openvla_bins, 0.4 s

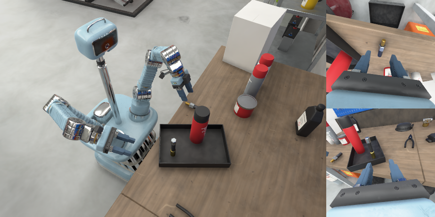R -133 154 842, 93 34 16, -18 77 -62, 47. L 121 -70 1053, 40 74 55, 50 -68 54, 56. Camera 1781, -1 -63 -78

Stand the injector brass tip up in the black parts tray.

128 128 128 128 128 128 128 147 159 155 136 119 135 152
